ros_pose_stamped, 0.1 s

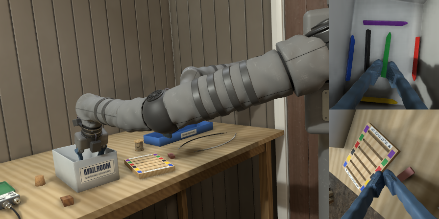R 600 -171 98, 28 48 -83, 16 -88 -45, 0. L 775 99 26, 32 -19 -93, -52 -85 -1, 7. Camera 87 908 383, 43 -89 -15, -90 -42 -9
right_pose: {position: {x: 0.6001, y: -0.1706, z: 0.0978}, orientation: {x: -0.956, y: -0.044, z: -0.157, w: 0.244}}
right_gripper: {position: 0.0000}
left_pose: {position: {x: 0.7747, y: 0.0994, z: 0.0262}, orientation: {x: 0.945, y: -0.267, z: 0.181, w: 0.048}}
left_gripper: {position: 0.0072}

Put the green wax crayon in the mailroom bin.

right_pose: {position: {x: 0.6001, y: -0.1707, z: 0.0977}, orientation: {x: -0.956, y: -0.044, z: -0.157, w: 0.244}}
right_gripper: {position: 0.0400}
left_pose: {position: {x: 0.7748, y: 0.0995, z: 0.0262}, orientation: {x: 0.946, y: -0.267, z: 0.177, w: 0.050}}
left_gripper: {position: 0.0204}
